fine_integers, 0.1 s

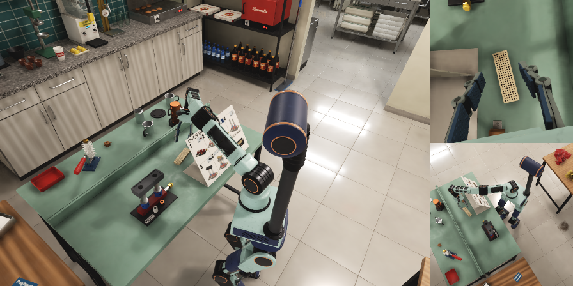R 518 -308 123, 7 51 -86, 99 -14 0, 67. Base. Camera -18 810 1199, 22 -72 -66, -96 -30 1
51841,-30796,12333,-20598,-17963,-5737,6665,0,0,0

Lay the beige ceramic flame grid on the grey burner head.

51841,-31404,8633,-20624,-18171,-5610,6669,1,2,3
